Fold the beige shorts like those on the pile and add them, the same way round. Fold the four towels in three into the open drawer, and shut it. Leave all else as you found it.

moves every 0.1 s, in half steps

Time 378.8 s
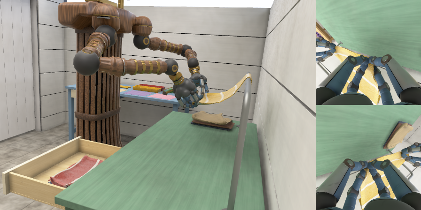C512 R555572596555573541562432539007t500485678i509498674m503512677r488499677e424518519 L576572651515573433478568570005t500512678i508501676m501488677r485500678e562499800

R461520515503500510500 L461520517503500510500
R461520515502500508500 L461522515504500507500
R461520515500500506500 L461522515504500507500
R461522515500500506500 L461522515504500507500
R461522515501500508500e490502501 L461522515506500504500
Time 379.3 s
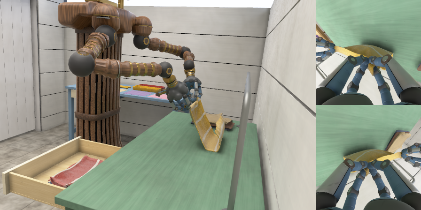C512 R545578600550576542567436538007t500485678i509498674m503512677r488499677e418521520 L565578655510576436473564572005t500512678i508501676m501488677r485500678e560503802

R461522515501500508500e489498499 L461522515506500504500
R463524514501500508500 L463522516504500505500
R463522514501500508500 L461522515504500507500
R461522515501502508500 L463524514504498507500
R463524514500502506500 L463524514504498505500
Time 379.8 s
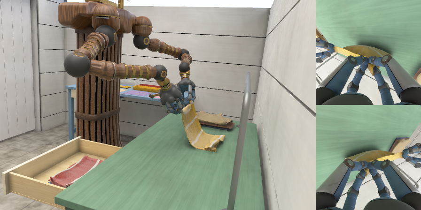C512 R534585603544579542572441536007t500485678i509498674m503512677r488499677e414522521 L555585659506579439469559574004t500512678i508501676m501488677r485500678e558509804

R463524516500500506500 L461524515504500505500e496512501
R463524514501500508500 L463524516506500504500
R462526512501500508500 L463526516506500506500
R464524514500500506500 L464524514504500507500
R478512509499500504500 L477514507
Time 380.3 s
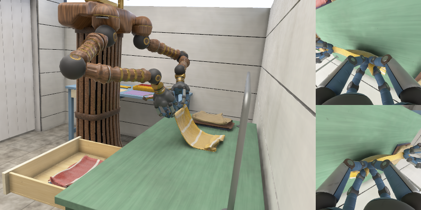C512 R525592607540582542575445536007t500485678i509498674m503512677r488499677e409524522 L545592663502582442466555577004t500512678i508501676m502488677r485500678e556513805

hold
R498500501
hold
hold
hold
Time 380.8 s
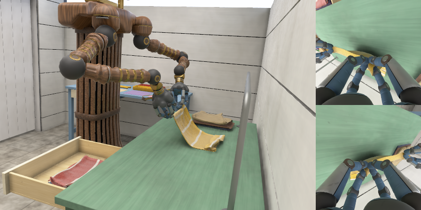C512 R524593607539582542576446536007t500485678i509498674m503512677r488499677e409524522 L545593663502582443466554577004t500512678i508501676m502488677r485500678e556514804

R489512506501500502500 L489514506
R482528508 L480530509503500501500
R478536509499500504500 L476534510503498503500
R476534510 L476532510503498503500
R476532510499500504500 L478534509503500503500
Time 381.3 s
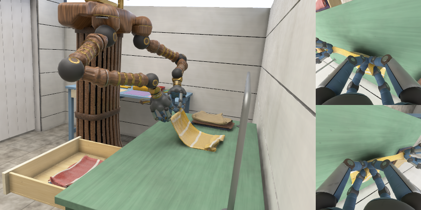C512 R520600609537583542577448536007t500485678i509498674m503512677r488499677e406528524 L540600665501583444464552577004t500512678i508501676m502488677r485500678e553520805

R476532510499502504500 L475534508503500503500
R475532508499502504500 L474532510503500503500
R474530510499500504500 L474530510503500503500
R472530511499500504500 L474528510503500503500
R474530510499500504500 L474530510503500503500
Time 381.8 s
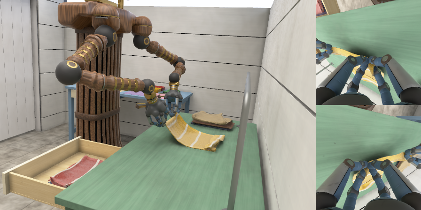C512 R513609611534584542579451535007t500485678i509498674m503512677r488499677e403532526 L533609667498584446463549579004t500512678i508501676m502488677r485500678e550526805

R473528509499500504500 L474530510
R472528511499500504500 L472528511503500501500
R470526512 L471526514e490516501
R470526512 L470526512
R468526512 L468526512501498502500
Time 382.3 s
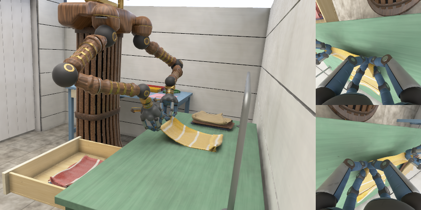C512 R506617614532585541581453536007t500485678i509498674m503512677r488499677e398535529 L526617670497585448462548580004t500512678i508501676m502488677r485500678e546532806

R468526512 L468526512
R468524512 L468524512500500500500
R466524511 L467524515
R466522513 L467524515
R468520512 L468520512
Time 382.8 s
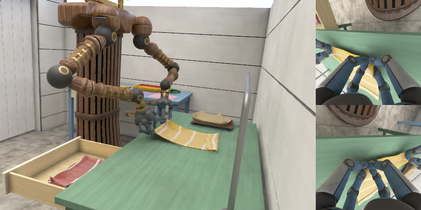C512 R498624617532585541581453535007t500485678i509498674m503512677r488499677e391537532 L518623673497585448462547579004t500512678i508501676m502488677r485500678e539539809

R480512509 L480512509
hold
hold
hold
hold
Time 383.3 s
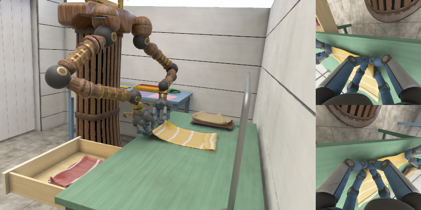C512 R495626618532585541581453536007t500485678i509498674m503512677r488499677e389538533 L515626674497585448462547579004t500512678i508501676m502488677r485500678e537540810

hold
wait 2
R497498499r516501491 L499498503
R495496497t500503497i499502498m497494496r507501495 L499496504t500498497i497499497m498506495r508500495
R494494496t500488500i516502502m497512500r489501500 L498494507t500513500i516499501m498488499r490500499
R494494494t500481500i528502504m497526502r475501501 L499494511t500522502i522499502m498477501r477500501
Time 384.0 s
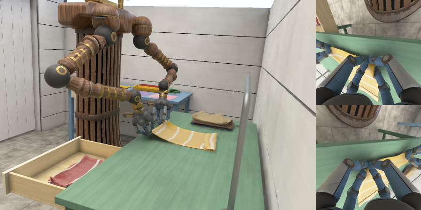C512 R494625618532585541581453536010t500484677i512499674m503513676r486499677e388537533 L515625674497585448462547579009t500515677i510500675m501486677r484500677e537540810

R491494490t500478502i529501505m497526502r472501502 L498494513t500525502i529500504m498474502r475500502
R489494491t500484501i520500503m499521502r479500502 L499492515t500518501i522500503m500478502r480500502
R489494491t500492501i509500501m499510501r490500501 L499494515t500508500m500489501r491500501
R491494490m500503500 L499496515m500496501r498500500
R490496489 L499496515
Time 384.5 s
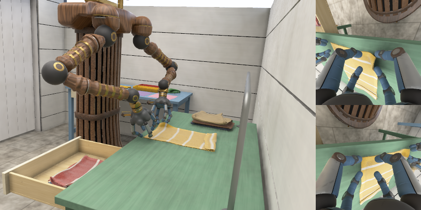C512 R492624615532585541581453536059t500461679i540500679m500540679r460500679e386533532 L515624678497585448462547579060t500540679i539500678m500460678r460500679e536536814

R490496489 L499496517
R489496491 L499496517
R489496491 L499496515
R491496492 L498496513
R494496494 L499498511
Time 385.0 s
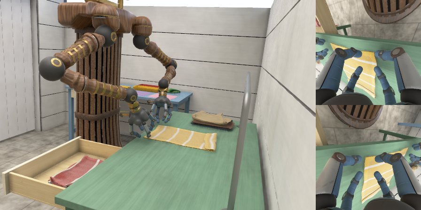C512 R489623612532585541581453536060t500460679i540500679m500540678r460500679e384529531 L515623682497585448462547579061t500540679i540500679m500460679r460500679e535533817

R494498496 L500498506
R495496497t500497500i503500500m500503500r497500500 L499496504500502500500t500503500i503500500m500498500r497500500
R494484496497500503500t500491500i508500500m500509500r492500500 L500482506501510496500t500508500i509500500m500492500r492500500
R496470493492500507500t500488500i512500500m500512500r488500500 L501470508504520492500t500512500i512500500m500488500r488500500
R498466492490502507500 L502466506506524492500
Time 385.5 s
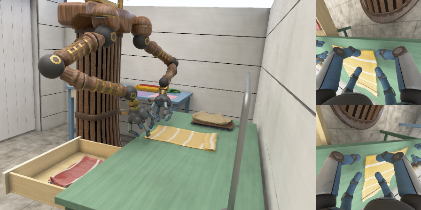C512 R488620610530587539582456537074t500453679i546500679m500546678r454500679e384526529 L516619684495586449469547583073t500547679i546500679m500454679r454500679e539526816

R502468493489502506500 L505470503504524492500
R504470494489500506500 L506472498504524492500
R505472496489500506500 L507474496503524491500
R509476495492502507500 L510476491503524491500
R513478496492502507500 L509478489504524492500
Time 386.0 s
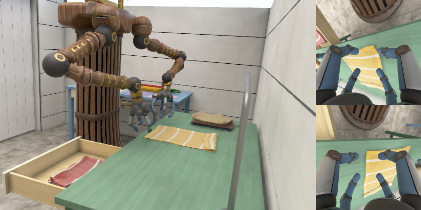C512 R490612608525592530585464539084t500448679i552500679m500552678r448500679e390524526 L518612683491588454493545589085t500552679i552500679m500448679r448500679e554511807

R515482495489500506500 L512480486504524492500
R518484496489500506500 L513484483504522492500
R520486498490502507500 L515486481503522491500
R520488498490502507500 L515488481503524491500
R522490497489500506500 L516490478504524492500
